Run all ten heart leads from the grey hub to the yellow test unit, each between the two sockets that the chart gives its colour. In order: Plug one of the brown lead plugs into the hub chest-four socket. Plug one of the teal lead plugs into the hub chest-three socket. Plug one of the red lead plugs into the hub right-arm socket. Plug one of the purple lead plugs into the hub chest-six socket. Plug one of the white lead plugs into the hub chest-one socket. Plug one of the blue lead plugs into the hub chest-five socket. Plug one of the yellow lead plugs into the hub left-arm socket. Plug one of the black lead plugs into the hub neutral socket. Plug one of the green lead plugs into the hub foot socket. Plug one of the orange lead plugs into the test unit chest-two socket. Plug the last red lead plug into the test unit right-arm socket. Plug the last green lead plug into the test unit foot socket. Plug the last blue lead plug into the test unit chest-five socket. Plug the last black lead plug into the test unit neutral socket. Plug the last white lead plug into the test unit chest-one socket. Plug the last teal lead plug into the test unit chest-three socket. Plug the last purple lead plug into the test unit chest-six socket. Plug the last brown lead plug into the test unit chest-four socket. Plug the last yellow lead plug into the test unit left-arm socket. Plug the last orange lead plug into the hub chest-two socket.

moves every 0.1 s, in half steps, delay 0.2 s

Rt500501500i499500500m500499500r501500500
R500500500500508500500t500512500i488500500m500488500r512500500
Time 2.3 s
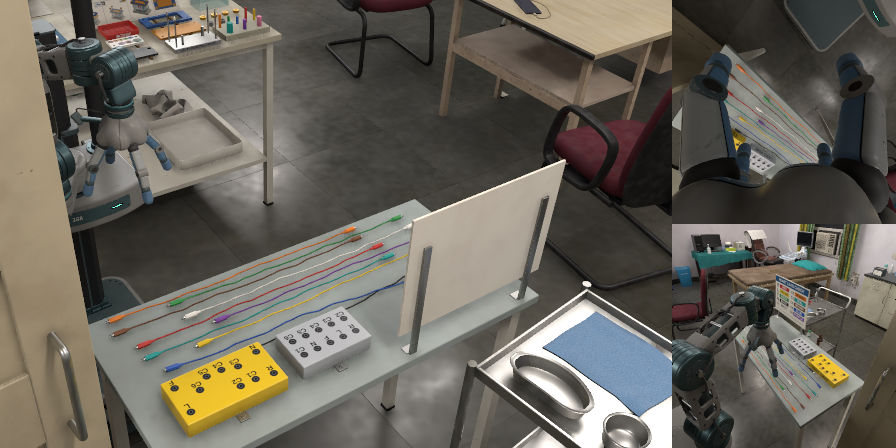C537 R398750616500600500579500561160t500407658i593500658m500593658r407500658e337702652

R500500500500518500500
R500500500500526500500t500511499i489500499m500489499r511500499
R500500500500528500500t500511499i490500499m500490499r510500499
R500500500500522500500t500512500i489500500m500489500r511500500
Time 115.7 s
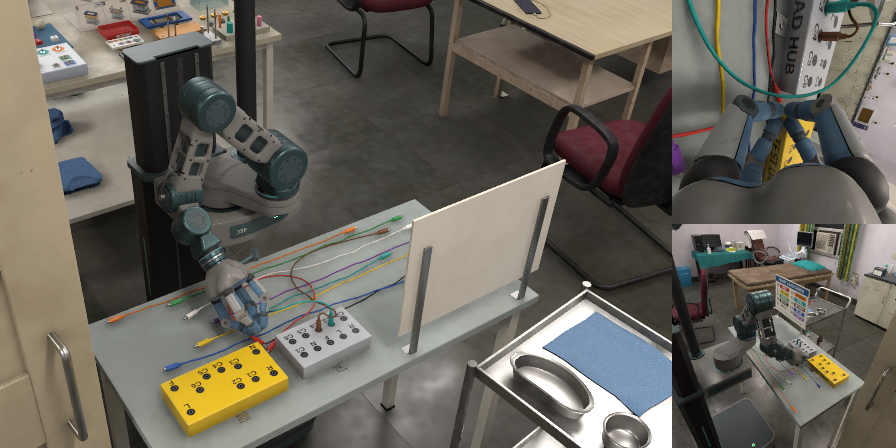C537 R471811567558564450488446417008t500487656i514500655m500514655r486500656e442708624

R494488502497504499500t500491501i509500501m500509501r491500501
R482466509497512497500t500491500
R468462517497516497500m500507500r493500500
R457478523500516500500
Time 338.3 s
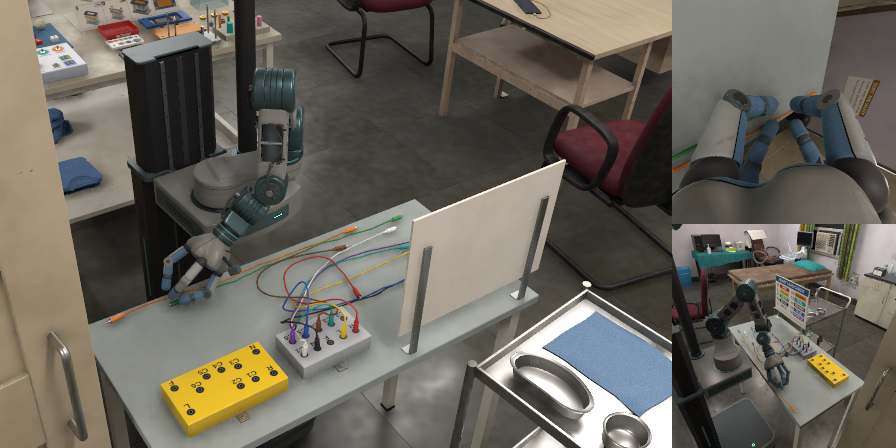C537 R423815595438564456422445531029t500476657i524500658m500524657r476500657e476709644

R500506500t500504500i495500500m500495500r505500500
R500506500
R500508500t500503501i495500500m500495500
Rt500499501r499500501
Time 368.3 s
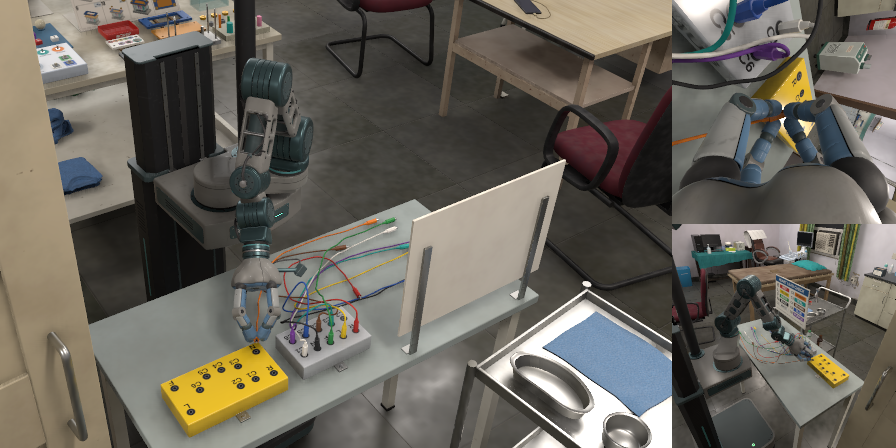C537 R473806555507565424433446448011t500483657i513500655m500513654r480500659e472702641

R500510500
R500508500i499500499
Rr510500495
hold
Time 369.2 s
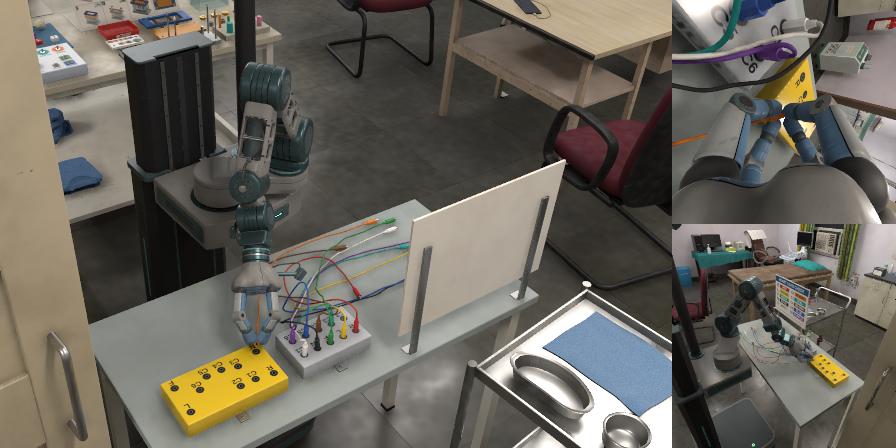C537 R473808555507564424433446448009t500483657i511500654m500511654r481500658e472703639

Rt500496500i505500501m500505501r496500500
Rt500496500i505500501r496500500
hold
Ri502500500m500502500r496500501
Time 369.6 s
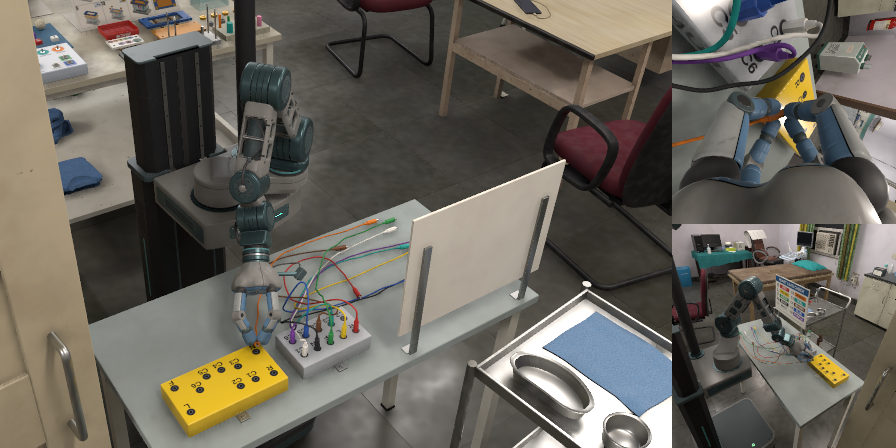C537 R473808555507564424433446448016t500480657i514500655m500514655r479500658e472703639

R500500500m500501500
Rr495500502
hold
Rt500501500r495500502
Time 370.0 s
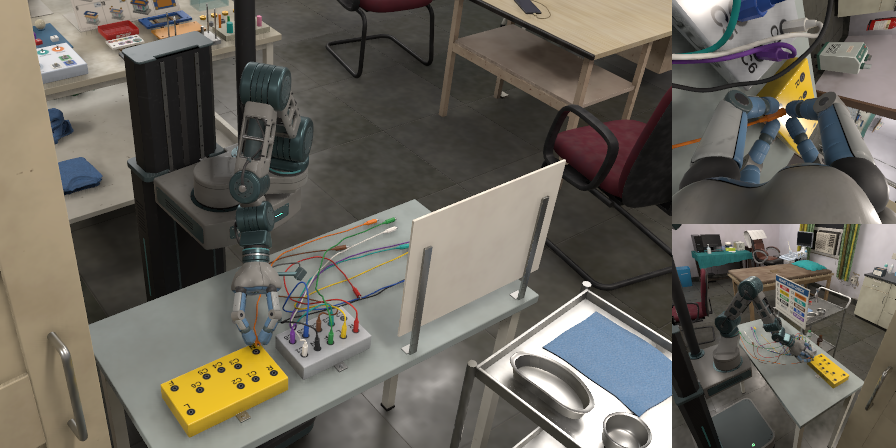C537 R473808555507564424433446448019t500478657i516500655m500517655r479500657e472703639

Rr494500502
hold
Rr493500502
hold
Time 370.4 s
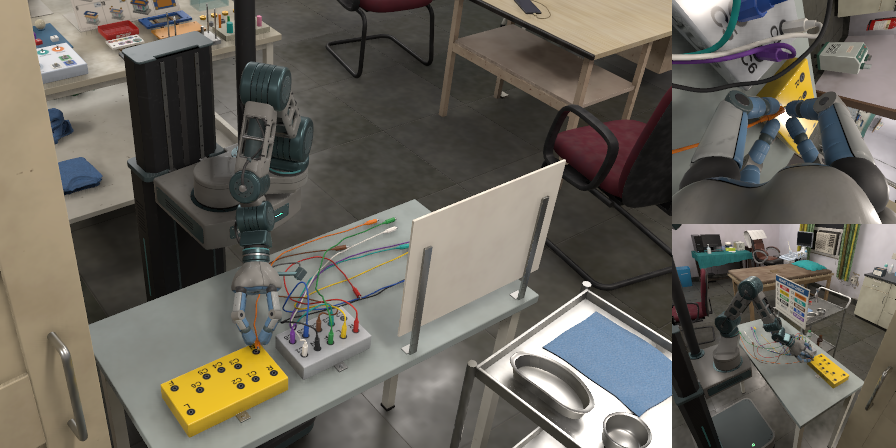C537 R473808555507564424433446448019t500479657i517500655m500517655r479500658e472703639

R499502503r492500502
R499502509
R499506513
R500514511r492500503
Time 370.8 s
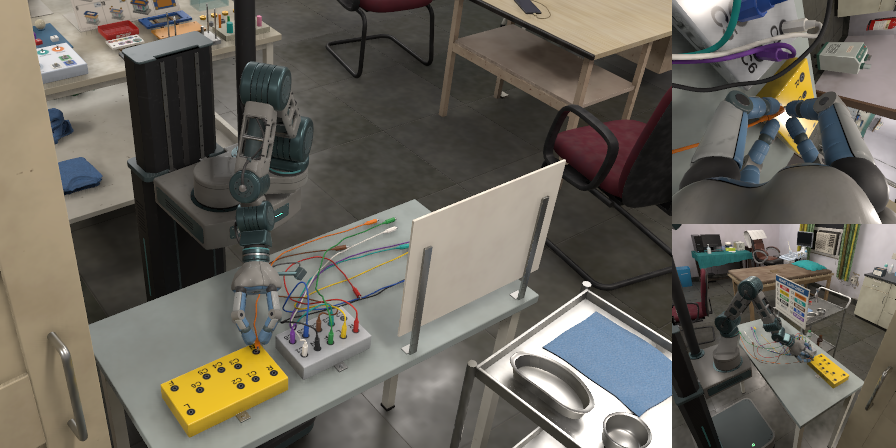C537 R473808555507564424434446448019t500479657i517500655m500517655r478500657e472703639

R500520506t500504501i501500503m500501503r503500501
R500514504r508500499
R498508505t500505500i499500502m500499502r510500498
Rt500506500i496500501m500496501r508500499
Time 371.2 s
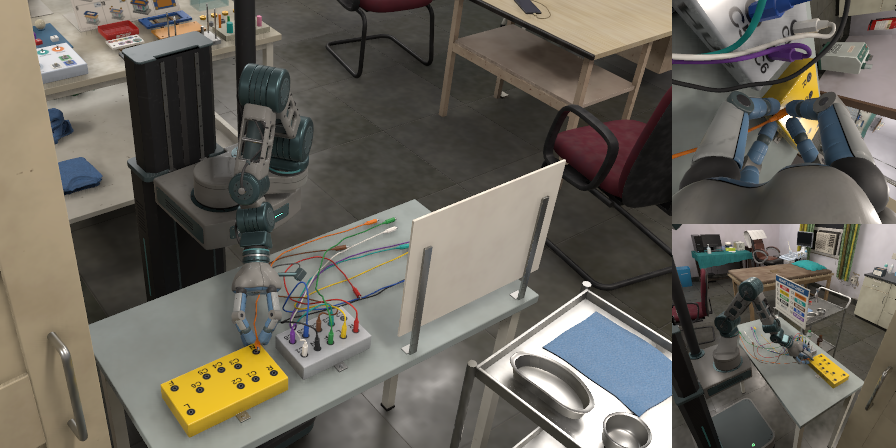C537 R473810557507565424433446448017t500481658i517500656m500517656r475500659e471704639

R500500500t500506500i495500500m500495500r507500499
R500500500t500500499i495500500m500494500r501500500
R499500503i494500500m500499500r500500499
R499498503t500506498i496500498m500495498r507500497
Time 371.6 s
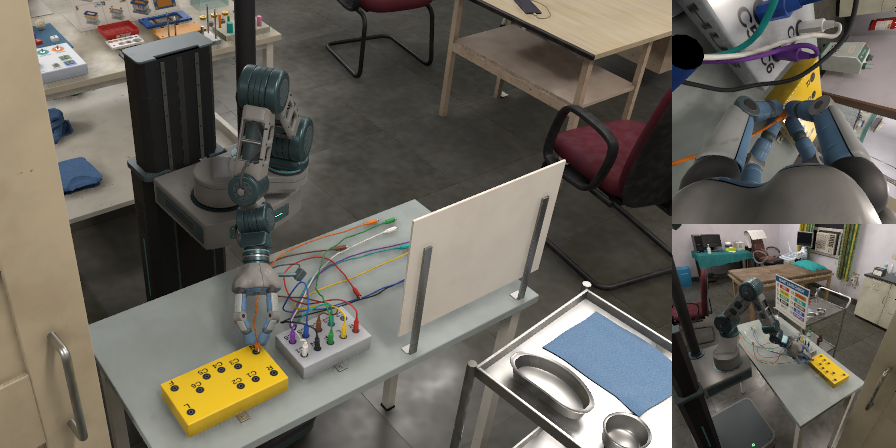C537 R473811558507565424433446448011t500485659i514500658m500515658r482500659e470704638

R498494507t500510497i492500495m500491495r512500495
R499488509i491500494m500490494
R499476509t500508496m500489494r511500495
R500462506t500508496i492500495m500489494r511500494
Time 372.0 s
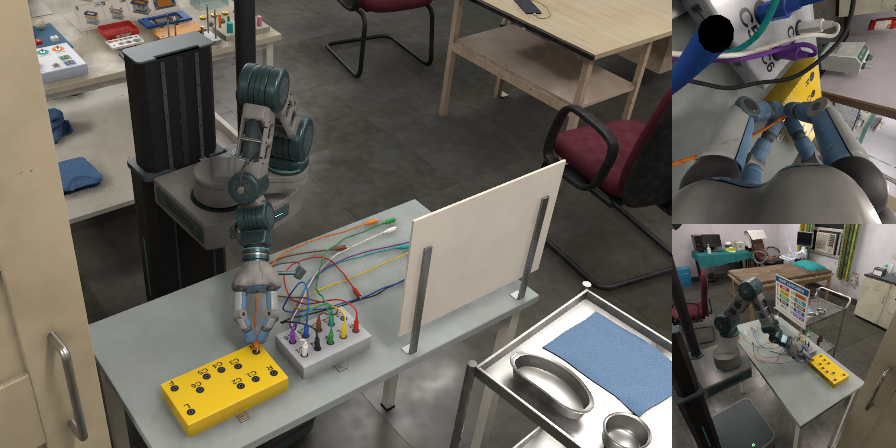C537 R472810559507564424433446448007t500487658i511500657m500513658r485500657e470704639

R500464504i492500496r512500494
Rt500508496i492500496
Rm500490495
R499500498m500490495r512500494
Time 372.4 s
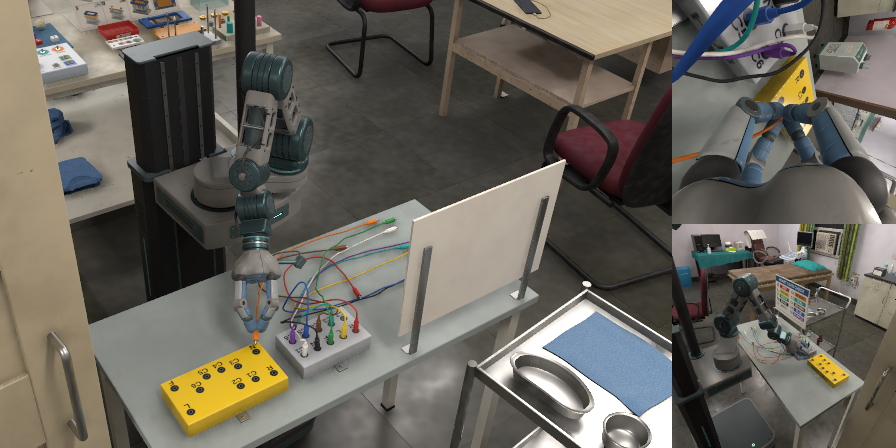C537 R472804560507564424433446448004t500488657i508500655m500511656r485500657e472700645

Rr512500494
Rt500507496i493500496r513500493
Rt500508496m500491495
Ri493500496
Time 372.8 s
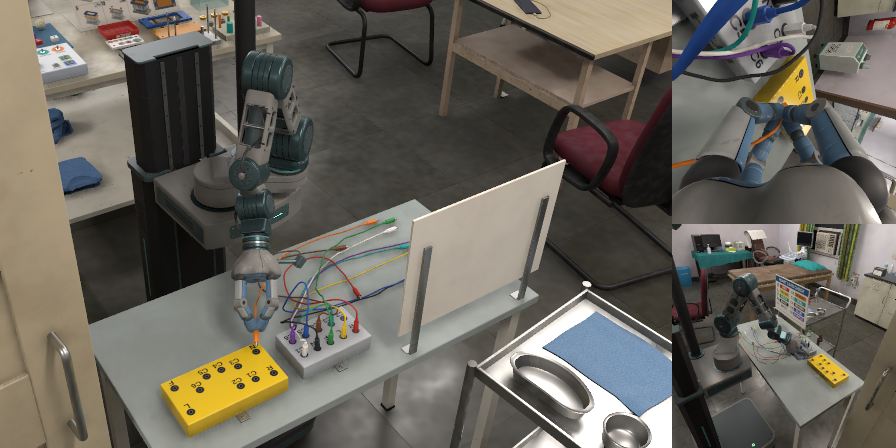C537 R472804560507565424433446448001t500489657i507500655m500509656r486500657e472700645

R499498498501500502500m500490495r514500493
R500486494508498503500m500490494
R501474485519498504500i492500495m500489494r514500492
R499470475528498506500t500509495i491500495r515500492
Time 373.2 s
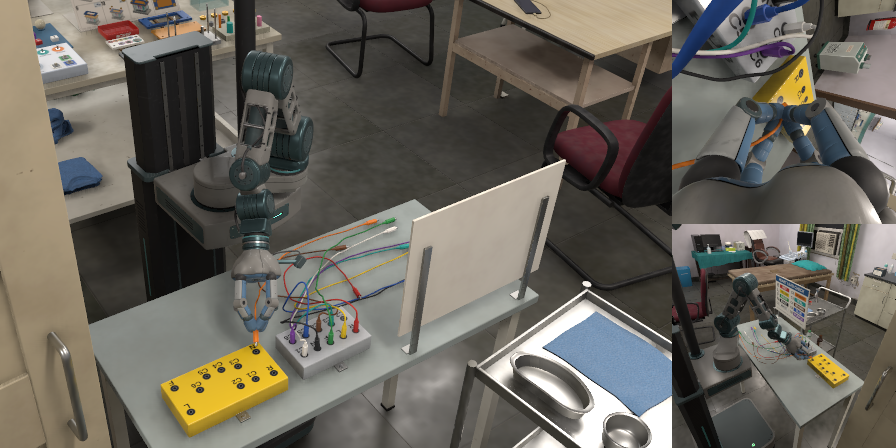C537 R472803560506565424434446448001t500490657i507500654m500509656r486500657e472700645

R497470465533498509500
R495474459536498510500m500489493
R494478457536498510500
R494484457537498507500
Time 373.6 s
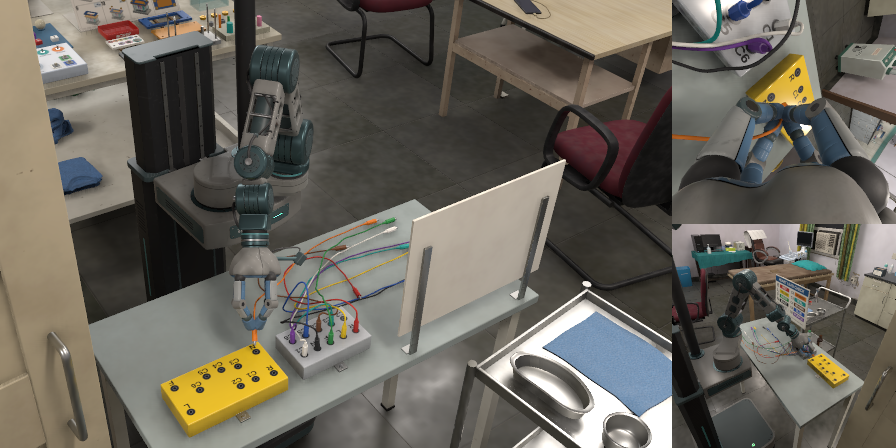C537 R472798554504579439437455437000t500490657i506500654m500509656r486500657e476696646

R496486456537498507500
R496490456537496507500
R497492458536496505500
R494496457536496505500
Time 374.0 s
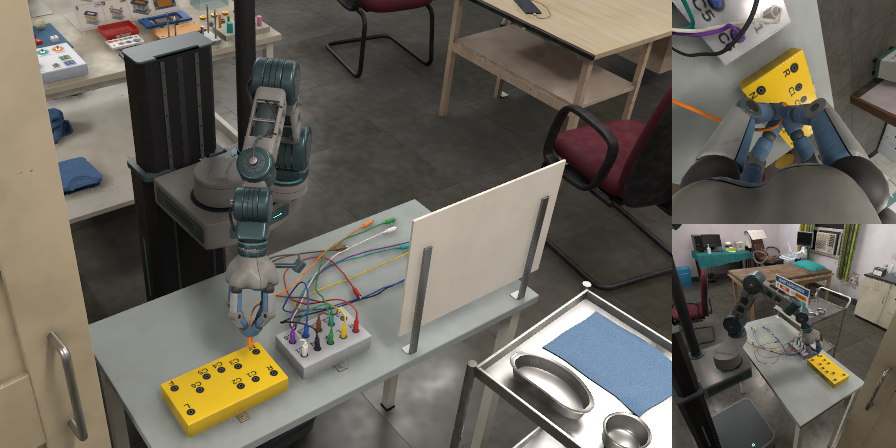C537 R470794546500592462441469426000t500490657i506500654m500509655r486500657e477698635

R494498455537496503500
R497500452537496503500
R493502449536496503500
R494508446533496502500
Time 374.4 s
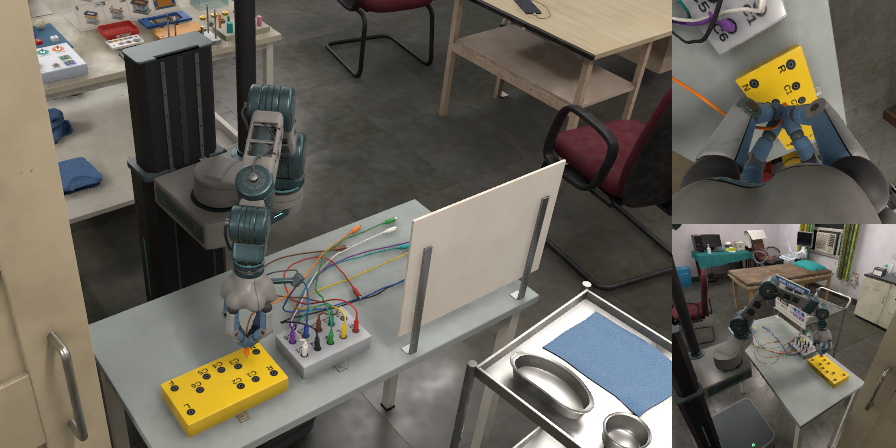C537 R469794538498599488444489418000t500490657i506500654m500509655r486500657e476704616

R494516445528496500500
R494526455517498500500
R496530474
R500520489
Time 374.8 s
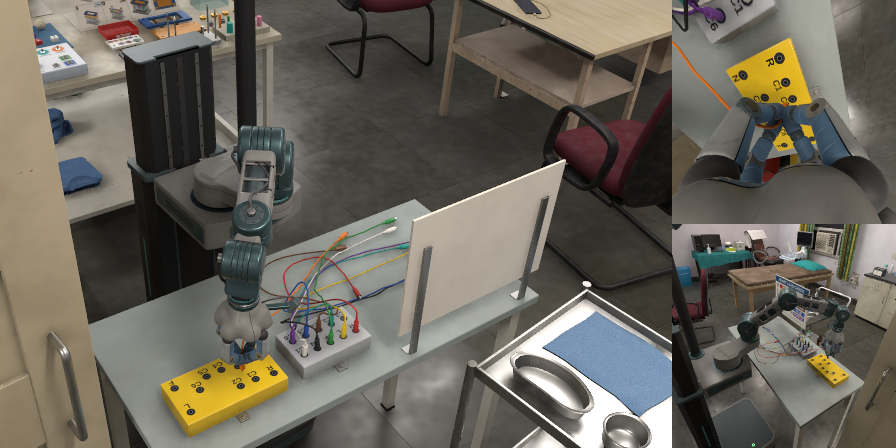C537 R468796527497599510446507416000t500490657i506500654m500509655r486500657e473715593

hold
hold
hold
R500500500
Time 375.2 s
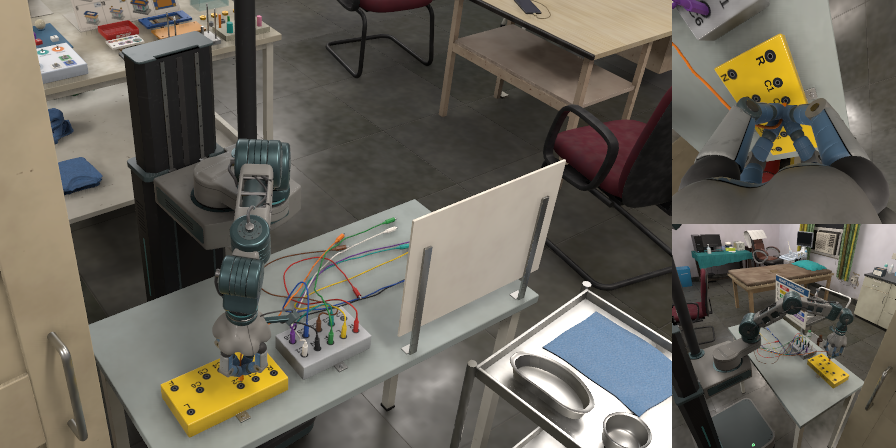C537 R468799525497599511446508416000t500490657i507500655m500509655r486500657e472720588

hold
hold
hold
hold
R498506501t500512493i486500491m500483490r520500488
